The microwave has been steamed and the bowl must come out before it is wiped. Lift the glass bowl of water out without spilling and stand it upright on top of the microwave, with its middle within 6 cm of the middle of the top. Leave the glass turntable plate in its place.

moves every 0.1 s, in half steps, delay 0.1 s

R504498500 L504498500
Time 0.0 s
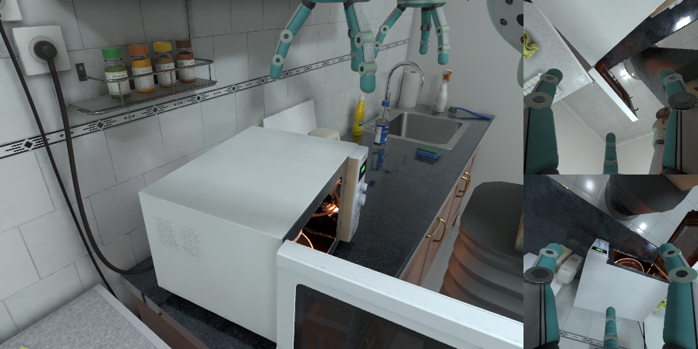C527 R583526440500600500436500423142t500418647i571541647m429541647e647492458 L526522374500600500563499577142t500582647i571459647m429459647e563496323

hold
R502502500500496500500
R500508502498488502500
R494516501498478502500
R490524501496468502500e489510511
R486532499496458502500e487512511
R482540498494448503500e485514514
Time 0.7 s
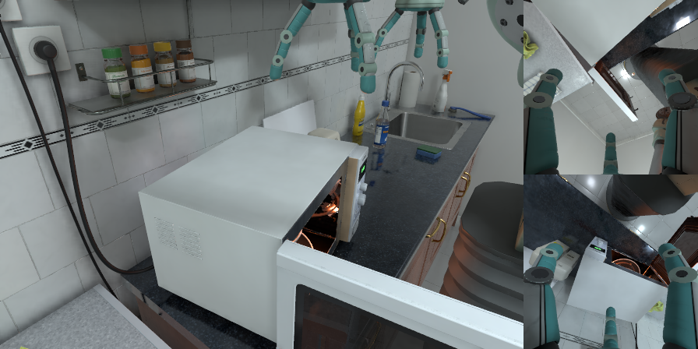C527 R581529440499600499447498415142t500418647i571541647m429541647e646494460 L526522374501600500563499577142t500582647i571459647m429459647e563496323

R477546494492440505500e482518522
R475554490489432507500e481522526
R472562485487426511500e481526530
R472568479483420514500e479530532
R471572471482414518500e477532534
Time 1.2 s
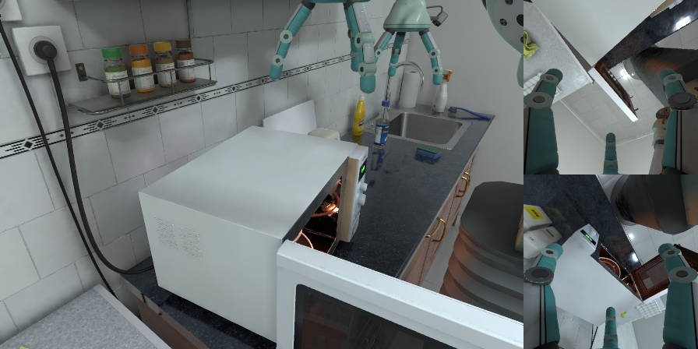C527 R575540438497600491493491401142t500418647i571541647m429541647e643498465 L526522374501600500563499577142t500582647i571459647m429459647e563497323

R470574461478410522500e476534537
R471576453475406529500e476538539
R474576444473406533500e476542541
R479574436470406539500e476546543
R483570429466410544500e476548543
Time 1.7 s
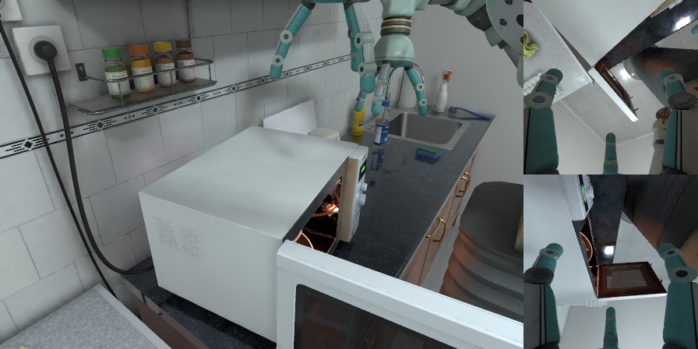C527 R568557428492595470559480421142t500418647i571541647m429541647e638505473 L526522374501600500563499577142t500582647i571459647m429459647e563496323

R486564425465414550500e478552544
R490558423463420556500e478554544
R494552420462426562500e480558544
R496544422462434566500e480558542
R499536426463444568500e482562542
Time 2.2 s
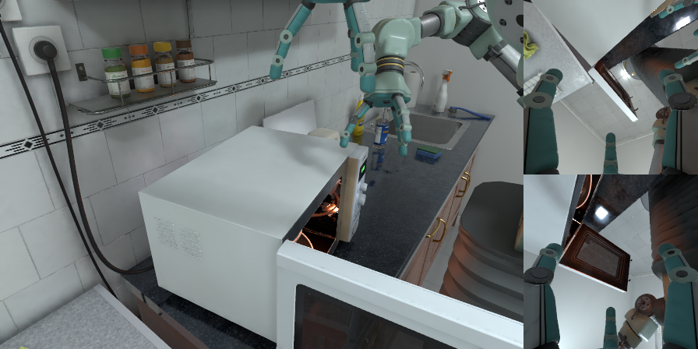C527 R564570411485579440597499475142t500418647i571541647m429541647e634516482 L526522374501600500563499577142t500582647i571459647m429459647e563496323

R499530432467454570500e484562540
R500526440469464571500e486564540
R501522450475474573500e488566539
R502520460481482570500e490566537
R501520470487490568500e491566535
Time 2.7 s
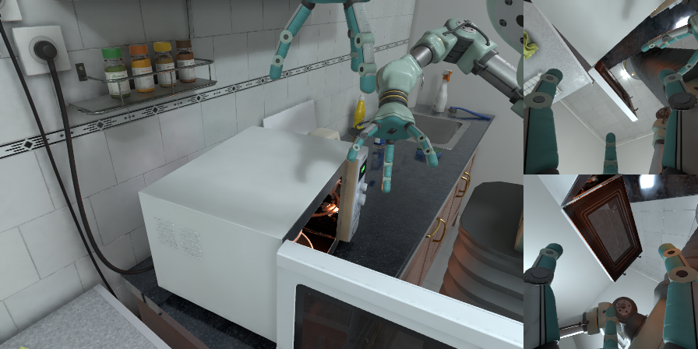C527 R563576397473552419589545499142t500418647i571541647m429541647e631528489 L526522374501600500563499577142t500582647i571459647m429459647e563496323

R502522480492498565500e493564533
R501526490498504560500e495564531
R504528496504508556500
R506532503509510551500e498560524
R509534507515510545500e500556522
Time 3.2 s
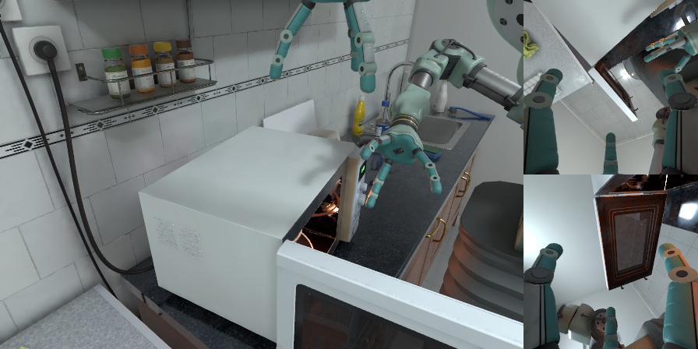C527 R562581393454533418560580499142t500418647i571541647m429541647e630541495 L526522374500600500563499577142t500582647i571459647m429459647e563496323

R511536513520510540500e500556518
R512538515523510534500e502548518
R514536517523510530500e501546514
R516536517525510526500e504540516
R518534514524508522500e503534514
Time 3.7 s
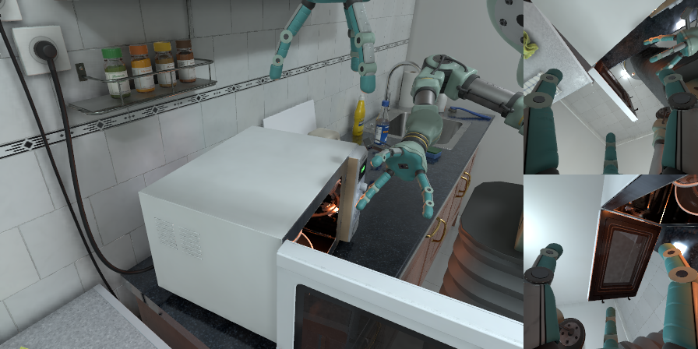C527 R564589396440530426537593508142t500418647i571541647m429541647e631551499 L526522374501600500563499577142t500582647i571459647m429459647e563496323

R518530514522506518500e503528508
R517526512520504514500e503524506
R515520511517504510500e505520510
R513516509513502507500
R511510505509502505500
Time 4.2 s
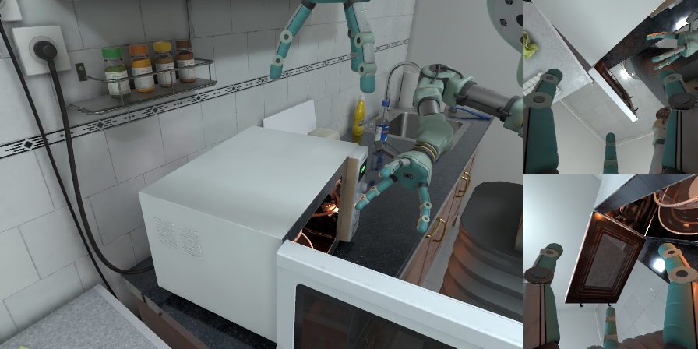C527 R566595399433534434527594521142t500418647i571541647m429541647e631556501 L526522374501600500563499577142t500582647i571459647m429459647e563497323

R508504503
hold
R504498500502500500500
hold
hold
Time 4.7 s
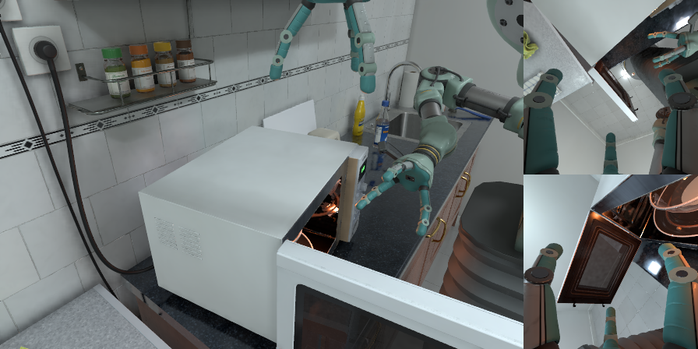C527 R567597400432535435525594524142t500418647i571541647m429541647e631556501 L526522374501600500563499577142t500582647i571459647m429459647e563497323

hold
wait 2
R506496501
hold
hold
R504496500
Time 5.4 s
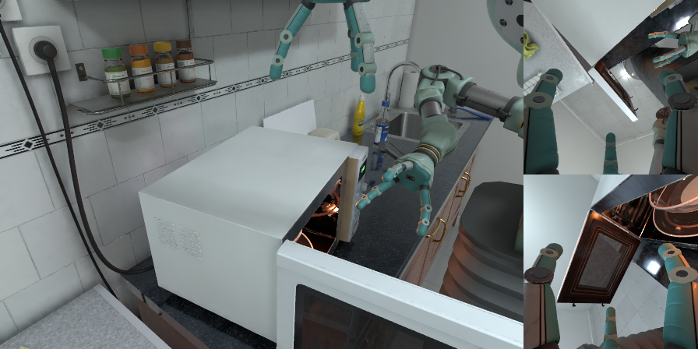C527 R567597400432535435525594524142t500418647i571541647m429541647e632556501 L526522374501600500563499577142t500582647i571459647m429459647e563497323

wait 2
R504504498498498502500t500507500i494497500m506497500
R502516496496496504500t500512500i490494500m510494500
R497538492491494509500t500511500i490494500m510494500
R491558489487494513500t500509499i491495499m509495499
R481582490485500516500t500506500i497498500m503498500
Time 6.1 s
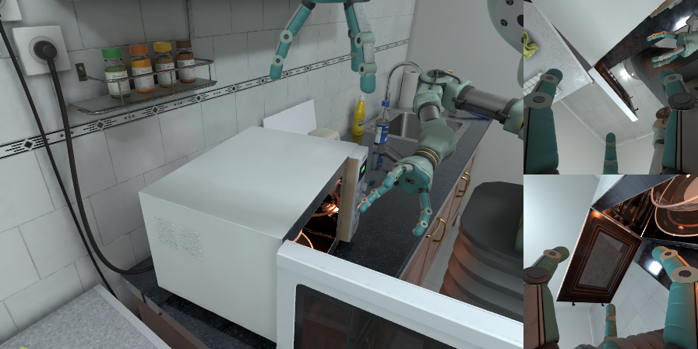C527 R567600399433531433522595522124t500430647i561535647m439535647e631567502 L526522373500600500563499577142t500582647i571459647m429459647e563497323

R471598493485508516500i497498500m503498500
R462598500489522511500t500506502i485491501m515491501
R456586506495534507500t500497500i498499500m502499500
R455564515498542502500t500506501i489494501m511494501 L506496499
R456548519502546498500t500499499i506504499m494504499
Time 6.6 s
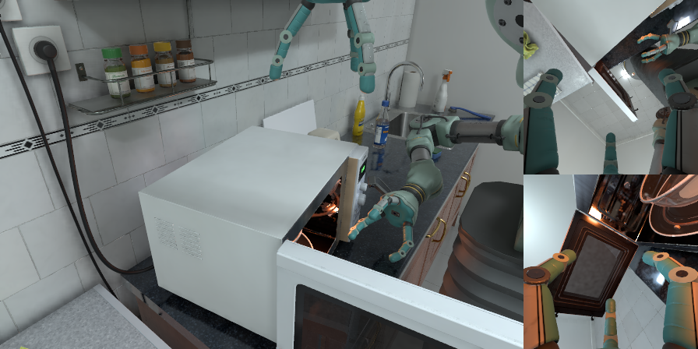C527 R559619399423520439516598512106t500435648i551529648m449529648e632600497 L526522374500600500563499577142t500582647i571459647m429459647e563496323

R460534520504546496500i505503499m495503499
R462526522503546494500e479556454
R464518524503546492500e479552450
R464514524503544490500
R466510523503544490500
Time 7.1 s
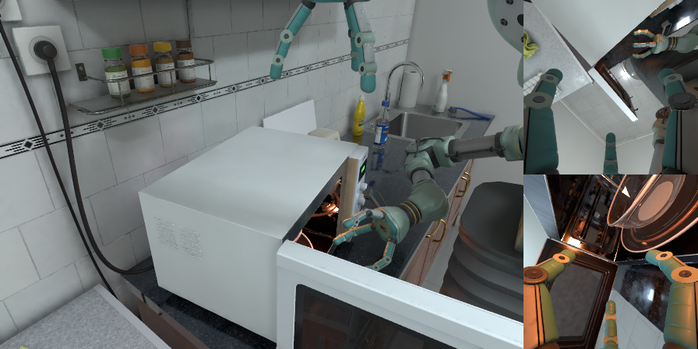C527 R549627404408524468523597507113t500435647i556532647m444532647e628612487 L526522374501600500563499577142t500582647i571459647m429459647e563496323

R466510523503544488500
R466508523503544488500
R466504523503544488500
R468502523501544488500
R470500521501542488500
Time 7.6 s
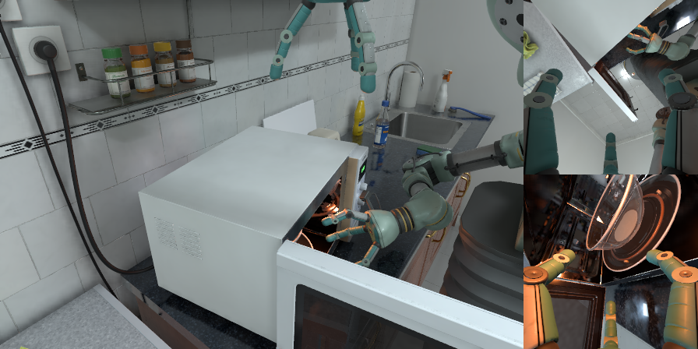C527 R541629410406533499533594500113t500435647i556532647m444532647e622621473 L526522374501600500563499577142t500582647i571459647m429459647e563496323

R476500519499536488500
R480498516499530490500
R487498513499520494500
R493496509500514496500
R498498504
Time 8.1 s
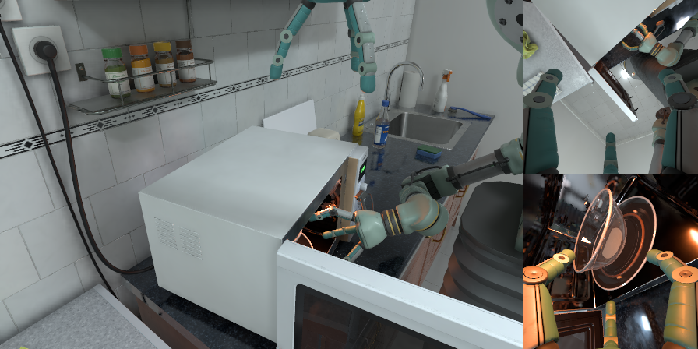C527 R536630414411540520539592491113t500435647i556532647m444532647e619625463 L526522374501600500563499577142t500582647i571459647m429459647e563496323

hold
hold
hold
R494496503
R482496504
R461498510
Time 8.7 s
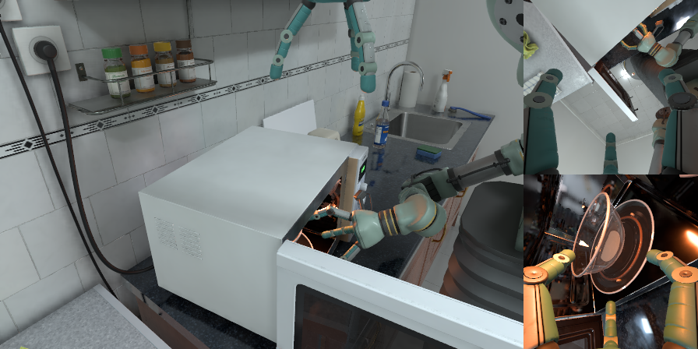C527 R534630415411541521540591490113t500435647i556532647m444532647e618625462 L526522374500600500563499577142t500582647i571459647m429459647e563496323

R441500514
R427500517
R423500518
R435500517
R451498513
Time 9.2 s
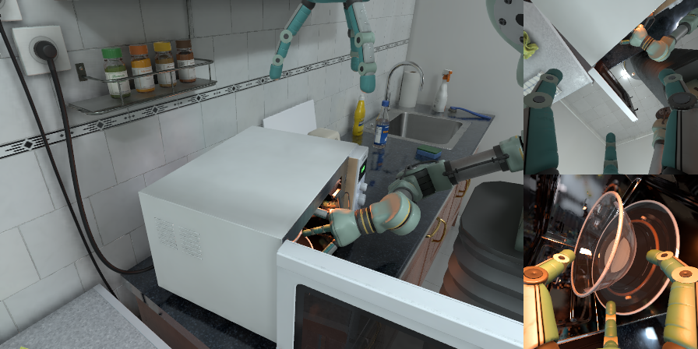C527 R520631418411541522540591490113t500435647i556532647m444532647e612617462 L526522374501600500563499577142t500582647i571459647m429459647e563496323

R471496507
R480496506
R486498505
R488498503
hold
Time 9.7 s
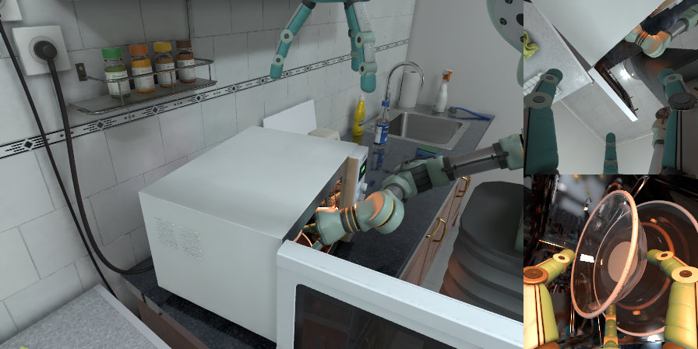C527 R514631419411541521540591490114t500435647i556532647m443533646e610614462 L526522374500600500563499577142t500582647i571459647m429459647e563496323

R498496502
hold
hold
hold
Rm501499501
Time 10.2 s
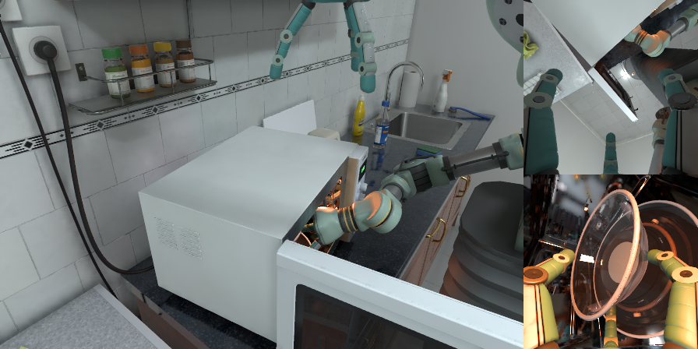C527 R514631420411541521540591490115t500435647i556533646m443533646e610614462 L526522374501600500563499577142t500582647i571459647m429459647e563496323

Rt500512500
Rt500534500
Rt500528504m502498500
Rt500535496
Rt500537488
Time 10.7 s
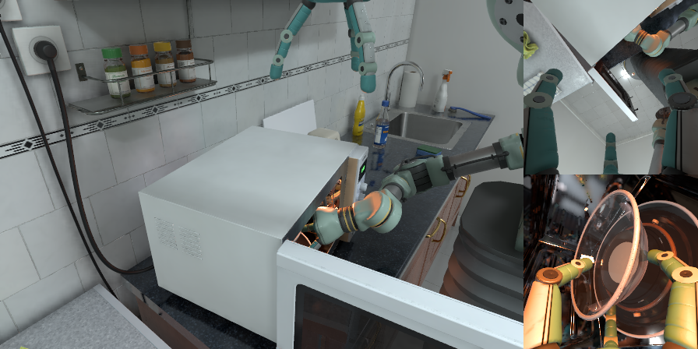C527 R514631420411541521540591490093t500467649i556533646m443533647e610614462 L526522374501600500563499577142t500582647i571459647m429459647e563496323

Rt500538484
Rt500531484
Rt500524485
Rt500515490
hold
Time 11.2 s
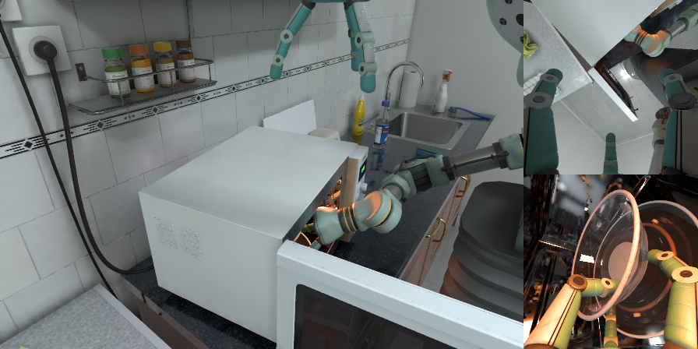C527 R514631420411541521540591490081t500514627i556533646m443533646e610614462 L526522374501600500563499577142t500582647i571459647m429459647e563496323

Rt500506497
Rt500506498
Rt500508493
Rt500509489
Rt500504492
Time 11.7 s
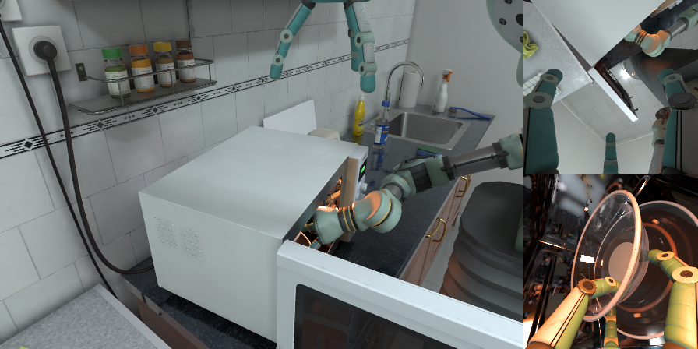C527 R513631420411541521540591490084t500518628i557533646m442534646e610613462 L526522374501600500563499577142t500582647i571459647m429459647e563496323

R504498500t500499497
hold
R506494499500502504500
R504488500503500508500t500502494
R504482500504500516500t500501494
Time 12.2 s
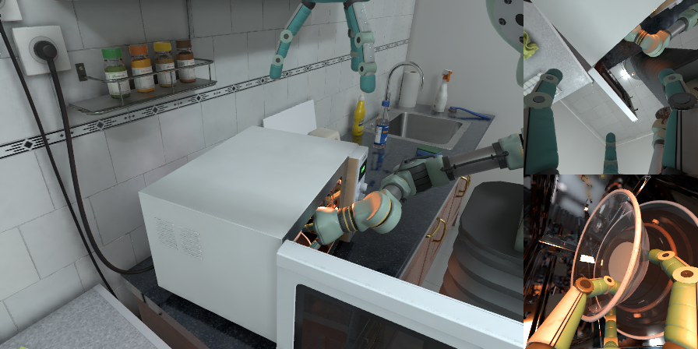C527 R513631420411540522539592490083t500515626i557534646m442534646e610614461 L526522374501600500563499577142t500582647i571459647m429459647e563496323

R504476500506500521500
R504470502507500529500t500501494
R506466499507500533500t500504491
R506464499508500535500t500508488i499495501
R506466497507500531500
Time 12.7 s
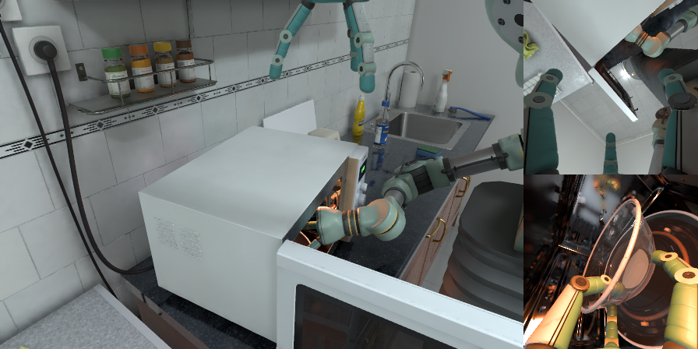C527 R513626420405521523521598495085t500511627i559539645m441538645e612616462 L526522374501600500563499577142t500582647i571459647m429459647e563496323

R506472499506500523500t500510492
R504478500504500518500t500516482m503491502
R504484500503500512500t500519475
Rt500519473i496490502
R504492500503500508500t500517475m503489502
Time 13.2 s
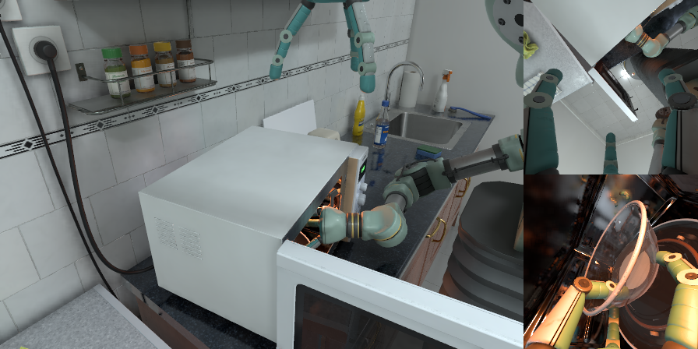C527 R513622420403511523511599498095t500520622i561543644m441542644e612617462 L526522374501600500563499577142t500582647i571459647m429459647e563496323

Rt500514478
hold
hold
hold
hold
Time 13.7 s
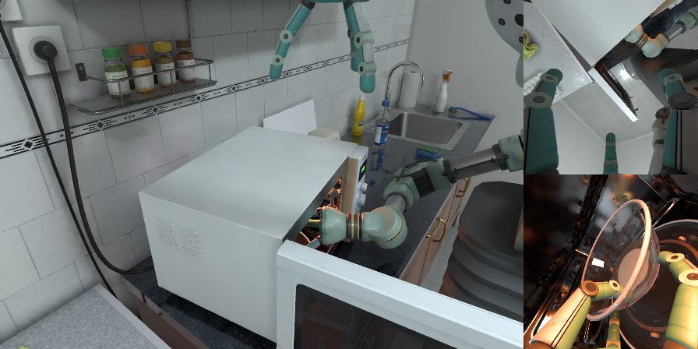C527 R513622420403510523510600498100t500523622i561544644m440544644e612617462 L526522374501600500563499577142t500582647i571459647m429459647e563496323

R504490502
hold
hold
hold
R506492499
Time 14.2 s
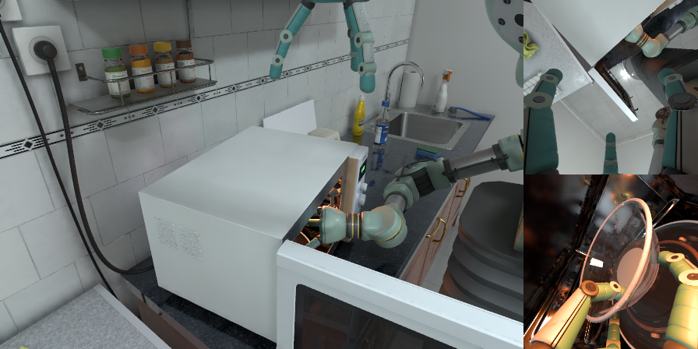C527 R513622420403510523510600498100t500523622i561544644m440544644e612617462 L526522374501600500563499577142t500582647i571459647m429459647e563496323

R510492497500498504500
R518492494500496504500
R531494489500492502500
R545494483500486502500e513496529
R558494478500480500500
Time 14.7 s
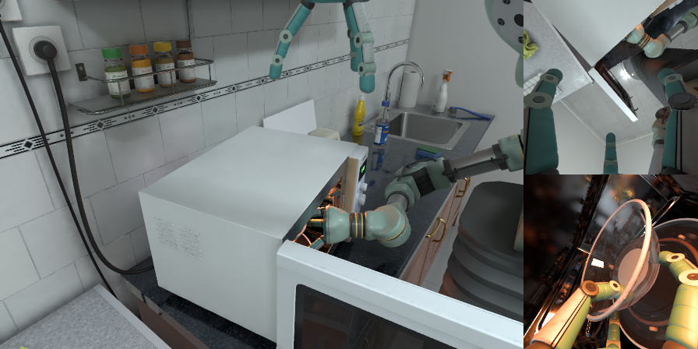C527 R517622418402511519510599498100t500524621i562544644m440544644e614618465 L526522374501600500563499577142t500582647i571459647m429459647e563496323

R568492473500474498500
R579490468500468496500
R585488465501464494500
R591486463501460492500
R591482463501456492500
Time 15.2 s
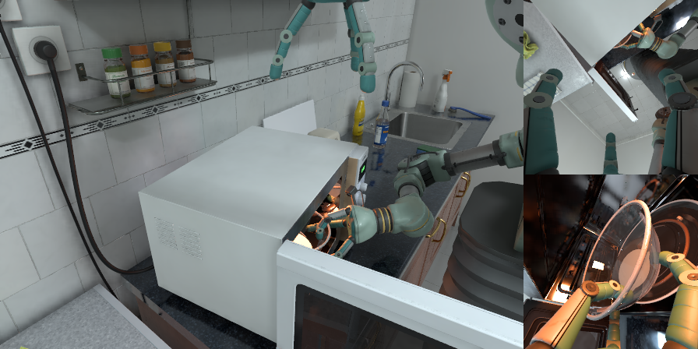C527 R533621411401516497516599501100t500523622i562544643m440544644e620614477 L526522374501600500563499577142t500582647i571459647m429459647e563496323

R591480465501454492500
R587478467501454494500
R583474468504454498500
R581472468502454500500
R577468466500454502500
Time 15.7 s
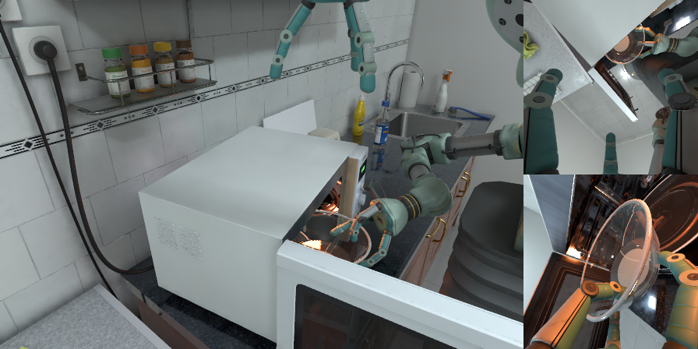C527 R551618403409523465521597509101t500524621i562545643m439544643e625602490 L526522374501600500563499577142t500582647i571459647m429459647e563496323

R575462466500454502500
R573452467500452502500
R571436467500454504500
R561412470498458504500
R548390477498468502500
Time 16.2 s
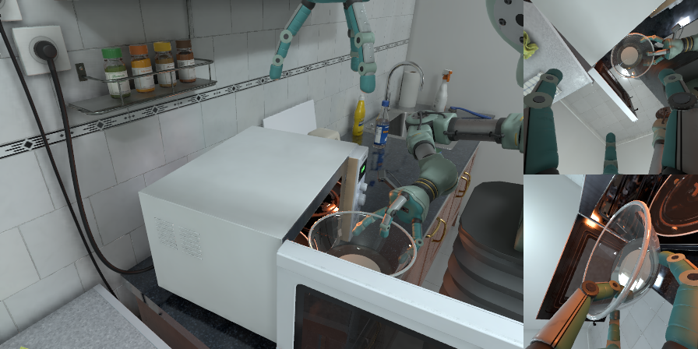C527 R566608395426524437518597517101t500523622i562545643m439544643e628585498 L526522374501600500563499577142t500582647i571459647m429459647e563496323

R527370491498478502500
R507364507
R488364523
R474368537
R461378550
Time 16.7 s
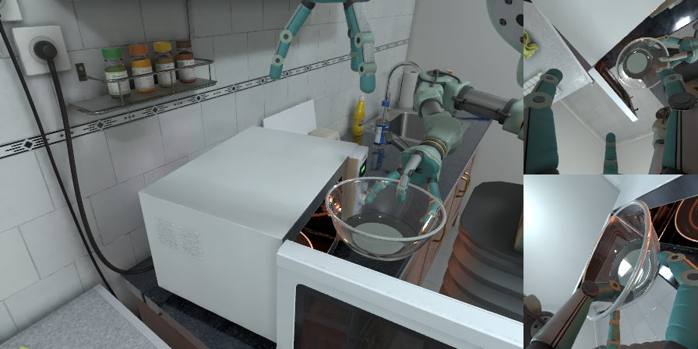C527 R567582396433525430517597518100t500523622i562545643m439544643e632553501 L526522374501600500563499577142t500582647i571459647m429459647e563496323

R450388561
R439404572
R428420580
R418438587496502504500
R413456591
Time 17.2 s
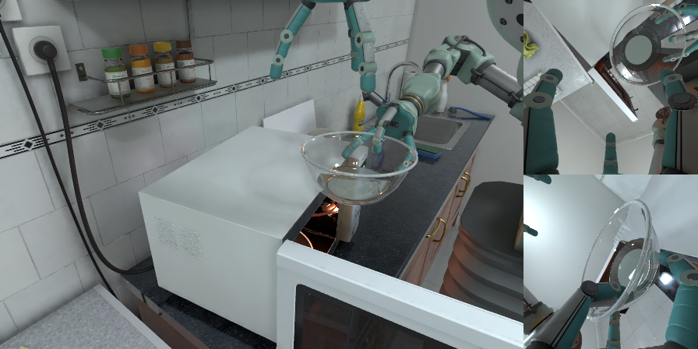C527 R553563411432524430516597518101t500524621i562545643m439544643e642534500 L526522374500600500563499577142t500582647i571459647m429459647e563496323

R411474593
R409484594
R409494594496502502500e464510483
R411498593e456516480
R418500587e452524481
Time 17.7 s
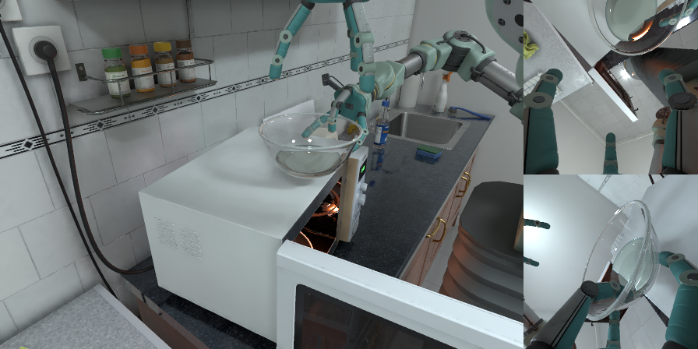C527 R532561431432524431516597518101t500523622i562545643m439544643e638532496 L526522374501600500563499577142t500582647i571459647m429459647e563496323

R427500578e450532483
R438502566496504502500e452534485
R448504560e456536486
R453504555e458536484
R459506550498504502500e458536484
